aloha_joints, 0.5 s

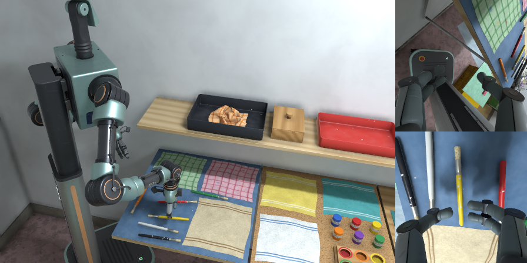R joints -40 44 122 34 -75 -32, 231 -363 827, 1 0 -100, 58 82 1, 23, tips 0 -22 129, 12 18 130, -12 19 131. L joints -48 -7 126 31 -74 80, 186 92 834, 14 -54 -83, 1 -84 55, 59, tips 0 39 146, 12 -38 146, -12 -38 146. Torso joints 810. Base. Camera -216 -1330 1975, 42 71 -56, 87 -49 2
[-0.844, -0.114, 2.199, 0.533, -1.284, 1.399, 0.47, 0.000, 0.039, 0.146, 0.012, -0.038, 0.146, -0.012, -0.038, 0.146, -0.691, 0.773, 2.128, 0.588, -1.311, -0.564, 0.19, 0.000, -0.022, 0.129, 0.012, 0.018, 0.130, -0.012, 0.019, 0.131, 0.810, 0.000, 0.000, 0.000]

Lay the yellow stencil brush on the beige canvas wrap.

[-0.844, -0.114, 2.199, 0.533, -1.284, 1.399, 0.47, 0.000, 0.039, 0.146, 0.012, -0.038, 0.146, -0.012, -0.038, 0.146, -0.702, 0.697, 2.106, 0.532, -1.305, -0.610, 0.18, 0.000, -0.020, 0.129, 0.012, 0.019, 0.130, -0.012, 0.019, 0.130, 0.810, 0.000, 0.000, -0.001]
